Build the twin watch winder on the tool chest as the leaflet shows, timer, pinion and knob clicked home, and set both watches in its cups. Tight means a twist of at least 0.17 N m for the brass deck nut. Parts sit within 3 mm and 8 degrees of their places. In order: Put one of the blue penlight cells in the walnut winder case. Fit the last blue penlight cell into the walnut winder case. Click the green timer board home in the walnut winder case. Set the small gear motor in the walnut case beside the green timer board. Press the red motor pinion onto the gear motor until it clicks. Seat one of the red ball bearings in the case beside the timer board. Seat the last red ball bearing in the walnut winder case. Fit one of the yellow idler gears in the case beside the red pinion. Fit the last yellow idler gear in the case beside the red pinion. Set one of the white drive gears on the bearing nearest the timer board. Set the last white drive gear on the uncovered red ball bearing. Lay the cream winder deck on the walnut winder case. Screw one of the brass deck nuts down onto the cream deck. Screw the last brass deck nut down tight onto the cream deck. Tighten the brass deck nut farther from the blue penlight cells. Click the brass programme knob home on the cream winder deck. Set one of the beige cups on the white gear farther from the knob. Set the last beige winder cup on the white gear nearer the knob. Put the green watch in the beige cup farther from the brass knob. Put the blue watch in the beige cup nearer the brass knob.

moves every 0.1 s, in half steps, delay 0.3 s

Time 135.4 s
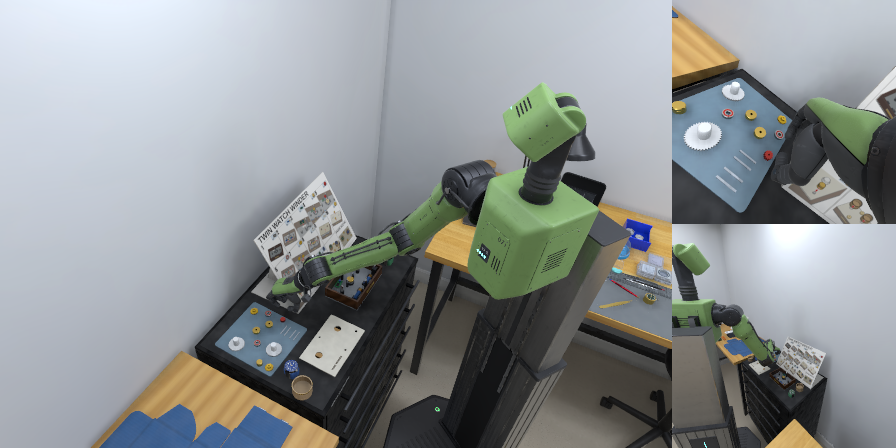C540 R461799498498600499405499531014t518526607i517567608m506544574r490541566e554740519

hold
hold
R500516500500498500500
R498532500500496500500
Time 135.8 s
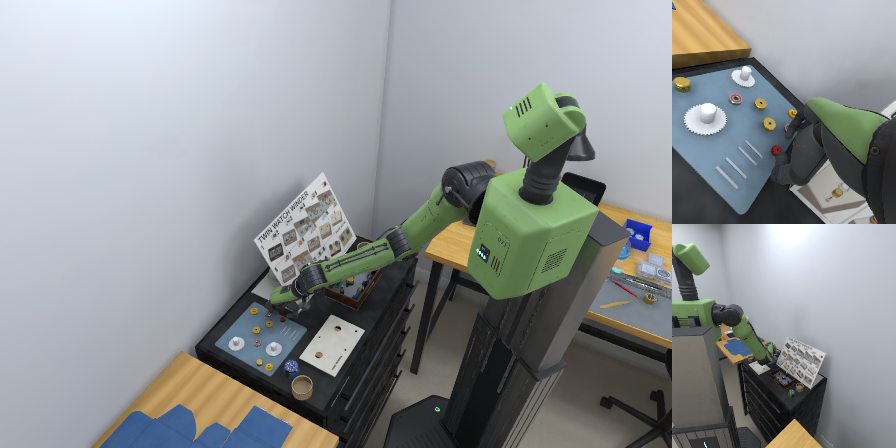C540 R461806499500600500404500527014t518526607i517568608m506544574r490541566e553741517

R498536500500496500500
R500528500500496500500
R502516500
hold
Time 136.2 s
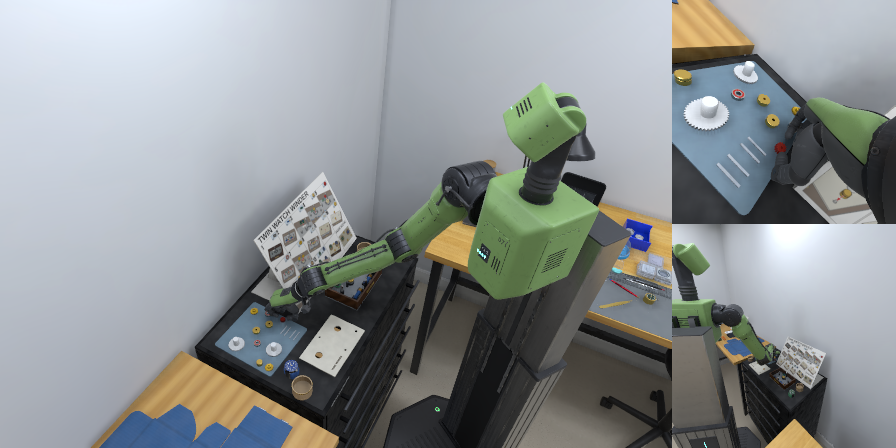C540 R461811499500600500403500525014t518526607i517568608m506544574r490541566e552741515

R502504500500500500500
Rt499500500
Rt500504500i500496501
Rt500505500
